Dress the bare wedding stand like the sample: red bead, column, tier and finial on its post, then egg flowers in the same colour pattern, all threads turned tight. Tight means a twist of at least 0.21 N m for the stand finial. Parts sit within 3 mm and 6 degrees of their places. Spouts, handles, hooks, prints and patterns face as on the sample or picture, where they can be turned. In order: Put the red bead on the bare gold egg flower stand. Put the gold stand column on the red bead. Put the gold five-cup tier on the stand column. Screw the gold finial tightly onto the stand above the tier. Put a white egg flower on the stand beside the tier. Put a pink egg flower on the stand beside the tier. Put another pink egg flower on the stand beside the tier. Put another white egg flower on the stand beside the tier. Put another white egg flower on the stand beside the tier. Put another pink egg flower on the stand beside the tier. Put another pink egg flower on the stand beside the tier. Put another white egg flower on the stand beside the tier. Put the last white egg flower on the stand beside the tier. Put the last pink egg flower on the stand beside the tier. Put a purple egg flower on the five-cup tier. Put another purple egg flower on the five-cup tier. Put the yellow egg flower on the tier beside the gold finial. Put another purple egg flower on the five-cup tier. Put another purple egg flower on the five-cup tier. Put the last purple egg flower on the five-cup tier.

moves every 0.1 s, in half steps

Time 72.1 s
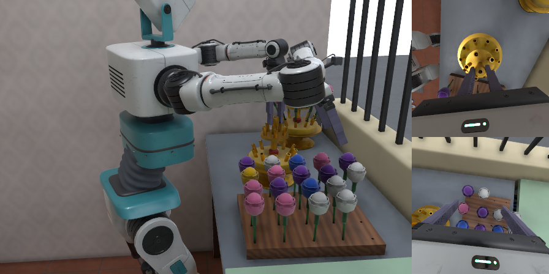C521 R594606517542591501502500400128e548548443 L560618580501600500591500542032e502561628

hold
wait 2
L497500499500544500500
L497500499500588500500
L498500501502602499500e502494499
L500500500502604499500
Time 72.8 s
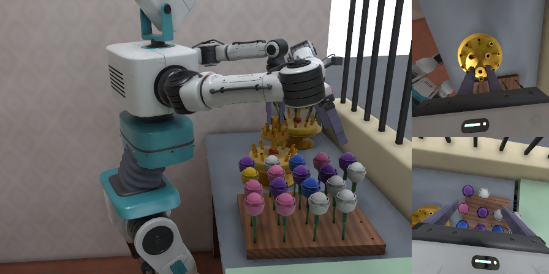C521 R594606517542591501502500400128e548548443 L560618580500600499600500501032e502561628

L500500500502604499500
L500500500502602499500
L502500499502602499500e500496500
Re501508497 L502500499500604500500
L502500499500604500500
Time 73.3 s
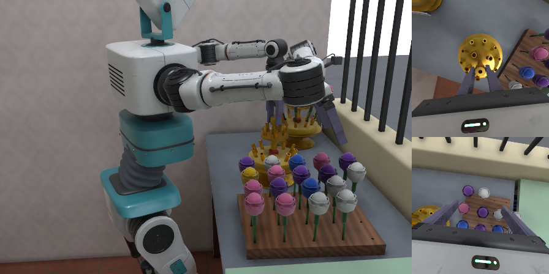C521 R594606517542591501502500400128e548548443 L559618581500600500547500412032e502560628

L504500498502602499500e501496497
L503500497502602499500
L503500497502604499500
L505498496502604499500e501494497
L504498494502602499500
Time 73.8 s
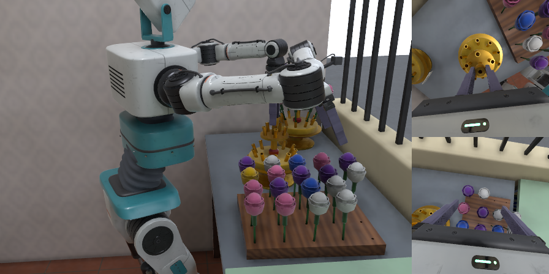C521 R594606517542591501502500400128e548549443 L559618581500600500453500412032e502560628

L504498494500602500500
L503498492500604500500
Re500502500 L503498492499604498500e500494500
L501498493499604498500
L500498491499604498500
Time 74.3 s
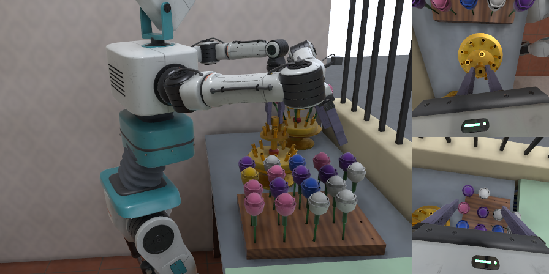C521 R594606517542591501502500400128e548549443 L560618581500600500402500480032e502559628

L500498491500604500500
L499498494500604500500
L500498496499600498500e499496503
L500500500500500500500
hold
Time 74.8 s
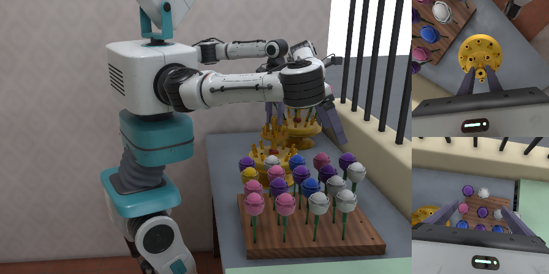C521 R594606517542591501502500400128e548548443 L559618580500600500416500554032e502560627

hold
hold
hold
L501500502500502500500
L501500502500520500500
L501500502500542500500
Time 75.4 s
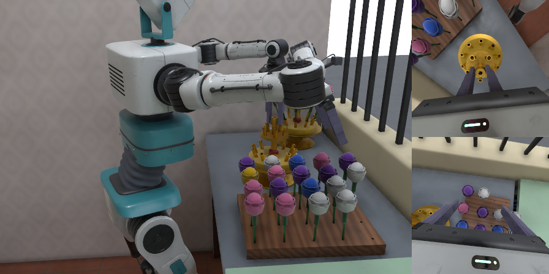C521 R594606517542591501502500400128e548549443 L560618581500600500416500555032e502560628

L500500500500552500500
L499500498500554500500
L499500498500552500500
L500500500500548500500
L500500500500530500500
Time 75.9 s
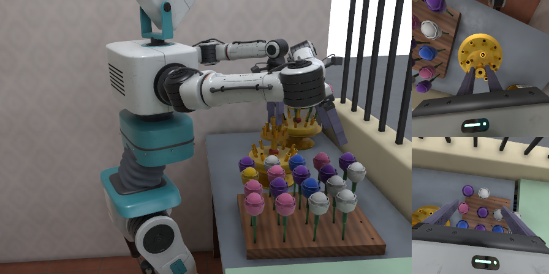C521 R594606517542591501502500400128e548549443 L560618581500600500449500586031e502560628

hold
hold
L499500498501502502523
hold
L499500498500502500500
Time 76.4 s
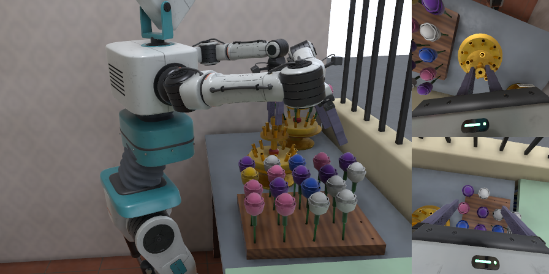C521 R594606517542591501502500400128e548549443 L560618581500600500450500587031e502560627

hold
hold
hold
L500500500500494500500
L500500500500464500500
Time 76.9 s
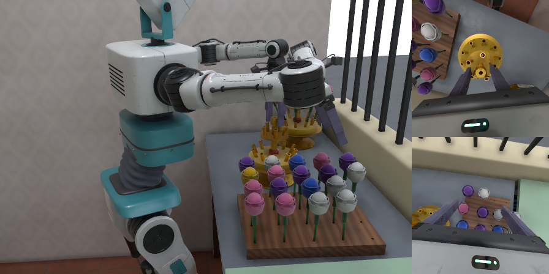C521 R594606517542591501502500400128e548549443 L560618580500600500446500584054e502560627

L500500500500430500500
Re500502500 L501500502500414500500e500496500
L501500502500412500500
L500500500500412500500
L500500500500412500500
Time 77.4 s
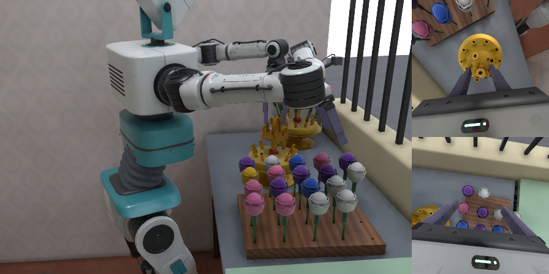C521 R594606517542591501502500400128e549549443 L560618581500600500402500519054e502560627

L500500500500412500500e499500503
L498500501500412500500
L498500501500412500500
L500500500500418500500
L500500500500448500500
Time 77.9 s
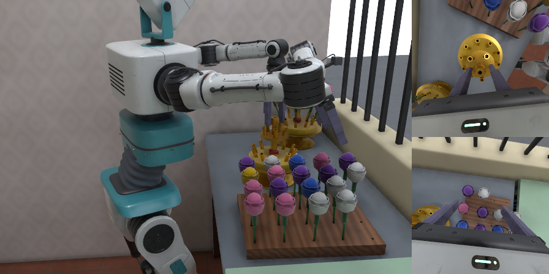C521 R594606517542591501502500400128e549549443 L560618581500600500417500444054e502561627

hold
hold
hold
R488506503499504498460e500498500 L500484500e500484500
R473512508499510494460e507498515 L497470503
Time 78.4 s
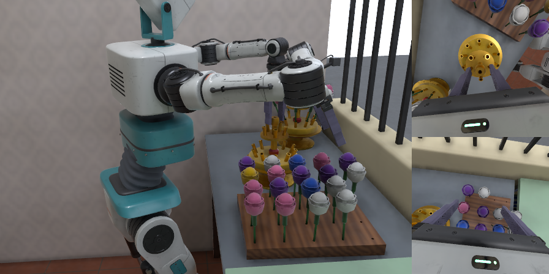C521 R592607517544590500500500400128e549548443 L560616581500600500419500441054e502560627

R453520517498518490460e519500531 L488474526495506498500
R438526522497524488460 L475492551489512494500
R428532526495528485467 L465516571486514493500
R422534527495530485500 L458530581484516494500
R421534525495530485500e539490614 L457536584484518494500
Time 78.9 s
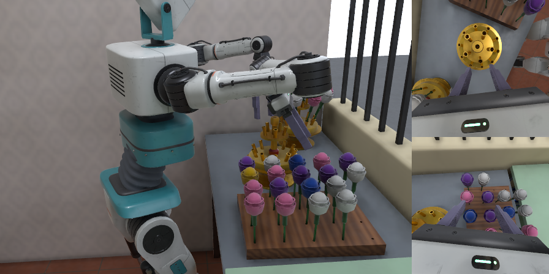C521 R574615524553583485475498403086e557548459 L551618598505599488413498451054e490564646

R421534525496532486500e528468632 L457536584484518494500
R420532526498532486500e510454652 L456536582483518492500
R423534524497530484500e497462656 L456536582481518493500
R439542519497524488500e485476635 L457538579482518495500
R458550513497516495500e481490601 L460544576484520494500
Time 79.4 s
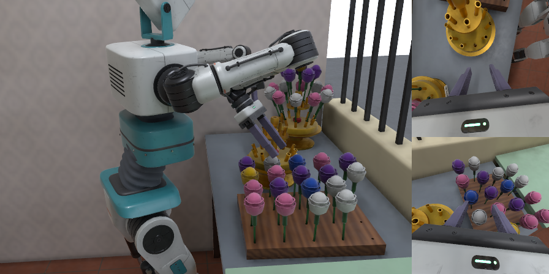C521 R556624529558575468453499412070e559539499 L540627618508596472406498466054e466573663

R478558506499508498500e491514561 L469560558483520492500
R494562501e500534533 L478570539483518492500
R500554500 L489560518489514494500
R500540500 L496542506494508496500
R500520500 L498522501497504499500
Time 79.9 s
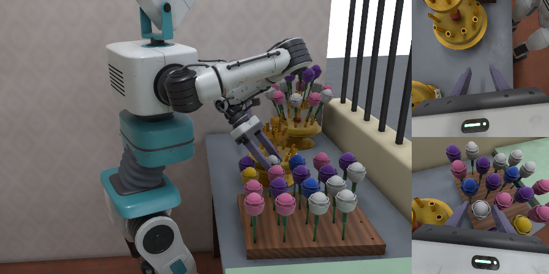C521 R553638530558574465449499414070e558546510 L534643628508591459402500480054e455581666

hold
R502502499503500501500
hold
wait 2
R500500500500500500480
hold
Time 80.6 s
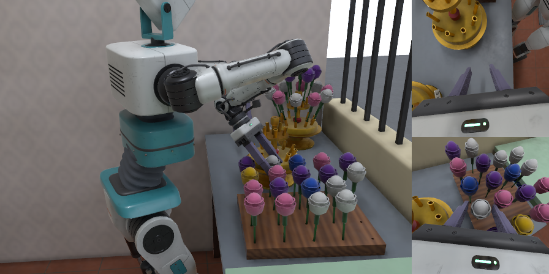C521 R553639530558574466449500414070e558546510 L535644628508591459402500481054e455582666

hold
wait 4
R500500500500500500496
hold
hold
R500484500
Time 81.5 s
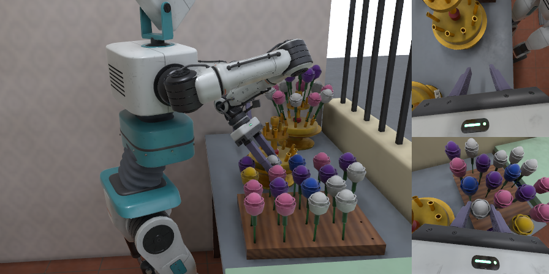C521 R553639530558574466449500414053e558546510 L535644628508591459402500481054e455582666

R499464503
R494452520498492501500
R483450541496484502500
R471454566495474504500
R462460586494468505500e463462559
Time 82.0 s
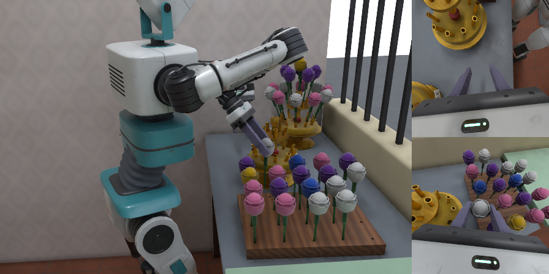C521 R549627539560575472460497408053e555539513 L535644628508591459402500481054e455582666

R461464593494466505500e454452563
R461464593494464507500e457460551
R467464590494464507500e467480539
R476464590494464505500e476486529
R486464588494464507500
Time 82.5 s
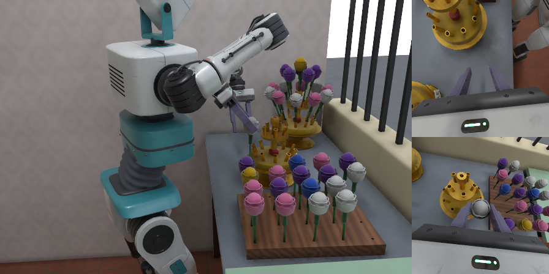C521 R539616567562577489497488401053e545531526 L535644628508591459402500481054e455582666

R494464587494464507500
R504464584494464505500
R512464585494464505500
R523464584494464507500
R535464581494464507500
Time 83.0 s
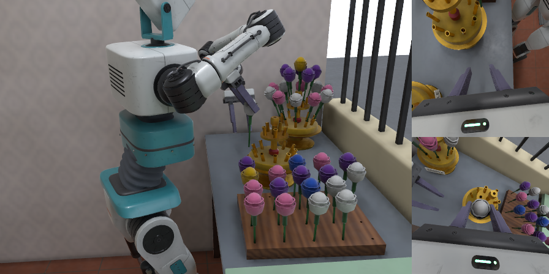C521 R543606590558581504531483407053e542528528 L535644628508591459402500481054e455582666

R549464577495464504500
R558464574495464504500
R563464575494464505500
R564466572494462505500
R560476567494462505500
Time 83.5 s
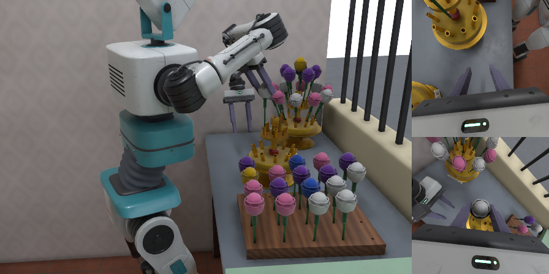C521 R557597609550585516559480422053e544530527 L535644628508591459402500481054e455582666

R552490560495464504500
R533526542495466504500
R515554522495468504500
R504558505497478503500
R500544496499490503500
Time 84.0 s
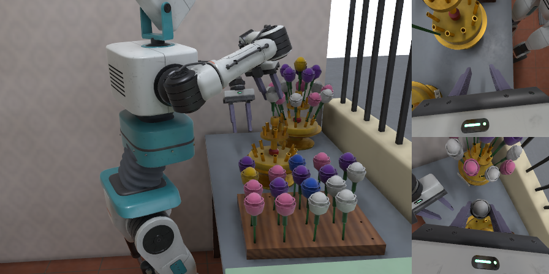C521 R565606618540588526580480444053e548538527 L535644628508591459402500481054e455582666

R497522495498496501500
hold
R498500501
hold
R499502498
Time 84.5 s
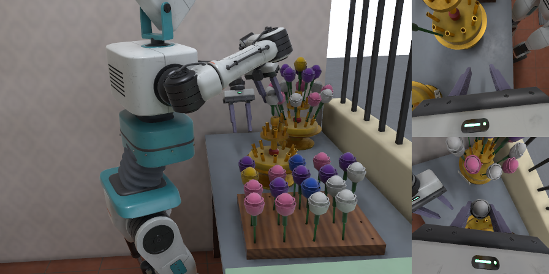C521 R565607618540588526581480445053e548540527 L535644628508591459402500481054e455582666

R500504496498502505500
R500508496495504509500
R499514494494502507500
R500520491497500503500
R501524488
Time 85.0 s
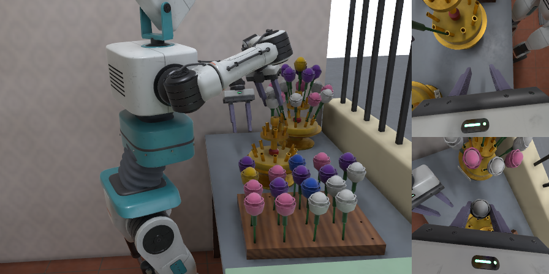C521 R565611616535591522581482444053e549542527 L535644628508591459402500481054e455582666

R499528487
R497530488
R499528489
R499518494
hold
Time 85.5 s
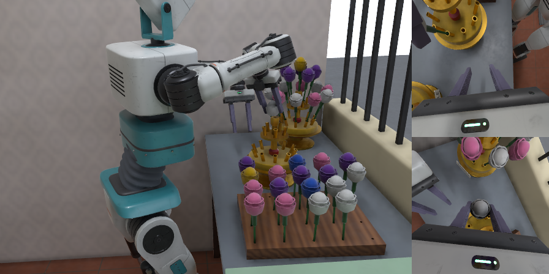C521 R565617614536591523581482444053e551544525 L535644628508591459402500481054e455582666

hold
R499502498498502501517
hold
hold
hold
hold
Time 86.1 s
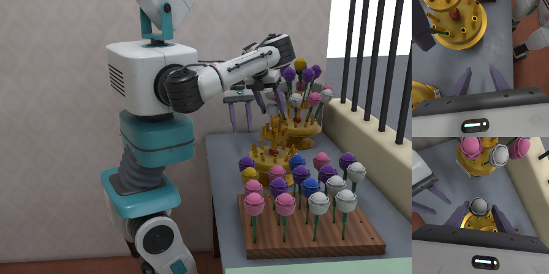C521 R565618613535591521581482444070e550544525 L535644628508591459402500481054e455582666

hold
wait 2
R501484506
R501466513
R500448520
R502436519502500499500
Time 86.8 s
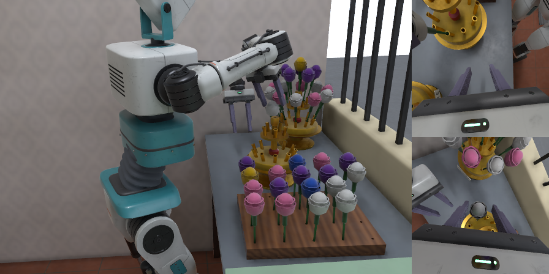C521 R565609617535591522581482443070e549542527 L535644628508591459402500481054e455582666

R507428497504504500500
R515430466507506501500
R522464437508508503500
R530506416508508503500
R533528408507506501500
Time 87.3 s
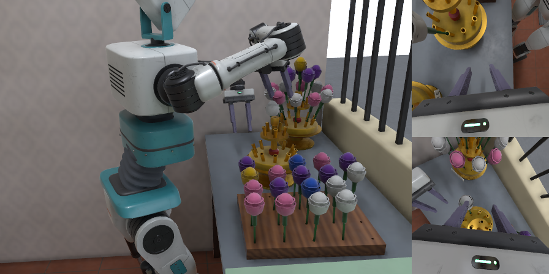C521 R571600602536590526577488437070e554536513 L535644628508591459402500481054e455582666

R532534406505506502500e530506403
R530534407503506503500
R531534409505506502500
R531536409505508502500
R533534408505508502500
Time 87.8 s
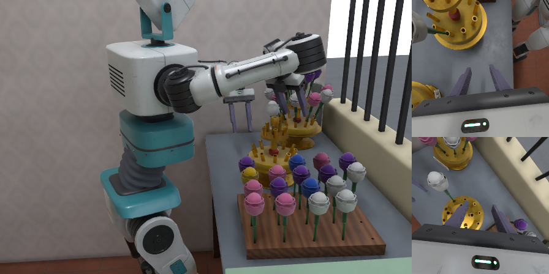C521 R579609576536588529573492432070e560540485 L535644627508591459402500481054e455582666

R533534408505506502500
R531534409505506502500
R530534407503506503500
R530534407503506501500e475526408
R531534409504506500500e468524411
